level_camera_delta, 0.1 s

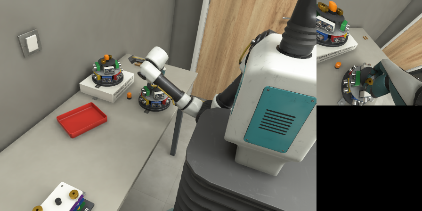R 17 614 924, 0 100 0, 6 0 100, 6, tips 15 32 124, 15 62 125, 6 45 63, -10 43 56, -22 42 51. Base. Camera 737, 5 63 78, 100 -7 0

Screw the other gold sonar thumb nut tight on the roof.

R501500500500499500494t501513496i502487496m500500500r500500500l500500500 B500500500
